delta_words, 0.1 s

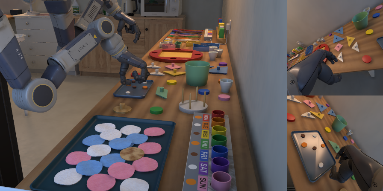R -34 337 1020, 1 100 0, 94 -1 33, 14, tips 17 27 106, 17 67 108, 6 43 74, -10 40 66, -22 39 59. L -72 242 1411, 0 100 0, -99 0 -14, 45, tips 16 -17 124, 24 -77 126, 6 -77 125, -10 -41 66, -21 -39 59. Base. Camera 384, 0 35 94, 100 1 0

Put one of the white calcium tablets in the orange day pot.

R left 20 down 14 away 19 cw 1 tipleft 1 open 1t500499500i500500500m500500500r500500499l501500499 L right 0 close 1t500500500r500500499l500500499 B500500500
